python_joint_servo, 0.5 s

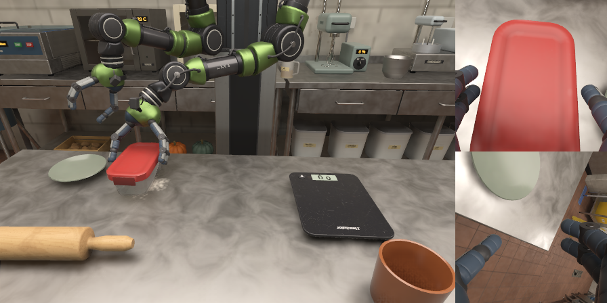R joints 43 -24 129 0 -103 5, 313 -446 134, 45 -50 -74, 50 -55 67, 65, tips 0 -42 146, 12 40 146, -12 40 146. L joints -62 14 70 -17 -31 145, 447 -264 64, 67 0 -74, -1 -100 -1, 112, tips 0 65 145, 12 -64 146, -12 -64 146. Torso joints 813. Camera 1020 -4 387, -88 -5 -46, -6 100 0
right.servo_j([0.743, -0.412, 2.244, -0.001, -1.791, 0.091])
right.gripper.move(0.065)
right.move_thumb(0.000, -0.042, 0.146)
right.move_index(0.012, 0.040, 0.146)
right.move_middle(-0.012, 0.040, 0.146)
left.servo_j([-1.087, 0.248, 1.227, -0.295, -0.540, 2.536])
left.gripper.move(0.112)
left.move_thumb(0.000, 0.065, 0.145)
left.move_index(0.012, -0.064, 0.146)
left.move_middle(-0.012, -0.064, 0.146)
torso.move(0.813)

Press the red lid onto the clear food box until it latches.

right.servo_j([0.743, -0.412, 2.243, -0.001, -1.790, 0.090])
right.move_middle(-0.012, 0.041, 0.146)
left.servo_j([-1.087, 0.233, 1.306, -0.267, -0.601, 2.504])
left.gripper.move(0.126)
left.move_thumb(0.000, 0.075, 0.145)
left.move_index(0.012, -0.074, 0.146)
left.move_middle(-0.012, -0.074, 0.146)
